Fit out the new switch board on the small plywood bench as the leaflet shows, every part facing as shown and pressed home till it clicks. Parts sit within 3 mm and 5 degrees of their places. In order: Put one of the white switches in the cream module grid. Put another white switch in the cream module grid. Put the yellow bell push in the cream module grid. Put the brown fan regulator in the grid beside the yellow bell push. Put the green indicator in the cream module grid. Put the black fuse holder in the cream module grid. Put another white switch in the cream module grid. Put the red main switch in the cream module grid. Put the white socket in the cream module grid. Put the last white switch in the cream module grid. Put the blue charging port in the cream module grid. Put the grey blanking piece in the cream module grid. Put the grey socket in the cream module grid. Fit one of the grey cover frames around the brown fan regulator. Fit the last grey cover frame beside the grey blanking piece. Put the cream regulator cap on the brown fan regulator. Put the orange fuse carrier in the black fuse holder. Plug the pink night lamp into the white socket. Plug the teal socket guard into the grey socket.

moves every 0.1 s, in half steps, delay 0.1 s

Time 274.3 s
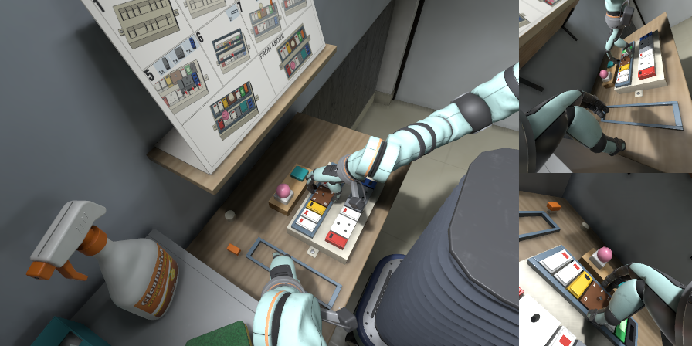C552 R523654344500600500417500556043t513511604i518568605m503567605e606620369 L498638285500600500519500402050t513493605i518429606m504430605e523572197

hold
R502496500 L504498503500498500500t500501500i500499500m500499500
R502482500 L504498503500492500500t500506500i500493500m500493500
R502466500 L504500503500482500500t500507500m500492500
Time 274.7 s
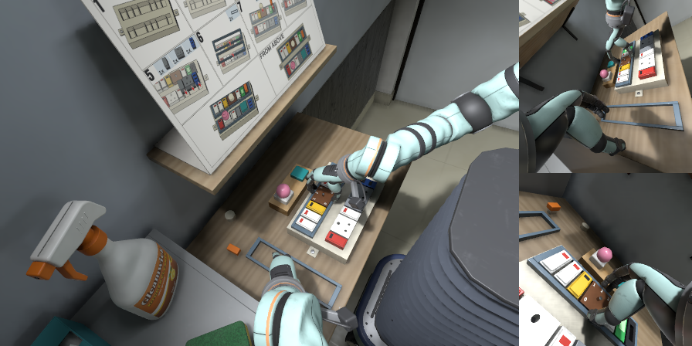C552 R523653344500600500417500556043t513511604i518568605m503567605e606620369 L498638286500600500520500402052t513493605i518429606m504429605e525576196

R504450501 L503502505500472500500
R507440505500498500500 L503504509500462502500e516542503
R526444525500488500500 L504508513500452502500e523562508
R547456545500478500500e534498561 L503510515500444500500e525572517
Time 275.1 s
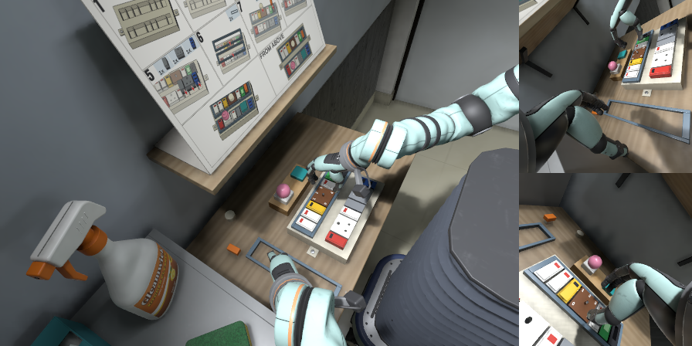C552 R524642345500600500416500554044t513511604i518568605m504567605e606620367 L498640287500600500543500410064t513499605i518423606m504422605e527581196

R561474559500472500500e553490589 L505508515500442500500e526576525
R567492567500468500500e569486595 L505510515500440502500
R569498567500466498500e579478591 L503510515500440502500
R570498565500466498500e584468586 L503510515500440502500
